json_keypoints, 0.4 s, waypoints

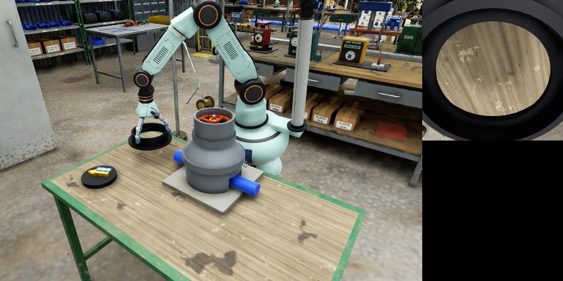R 306 -298 130, 0 -1 -100, 69 -72 0, 142, tips 0 -85 144, 74 43 143, -71 41 145. Base. Camera 1051 607 732, -70 -52 -49, -61 80 1
{"arm": {"points": [305.4, -296.9, 249.9, 249.2, -239.2, 129.5, 361.8, -355.9, 130.2], "thumb": [0.0, -84.7, 144.0], "index": [74.2, 43.1, 143.3], "middle": [-71.4, 41.0, 145.3]}, "base": [0.0, 0.0, 0.000]}

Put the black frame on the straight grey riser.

{"arm": {"points": [325.5, -251.4, 342.5, 270.8, -194.8, 222.4, 380.4, -308.4, 222.7], "thumb": [0.0, -56.2, 150.9], "index": [32.6, 18.8, 151.2], "middle": [-30.2, 17.5, 151.1]}, "base": [-0.1, 0.0, 0.000]}
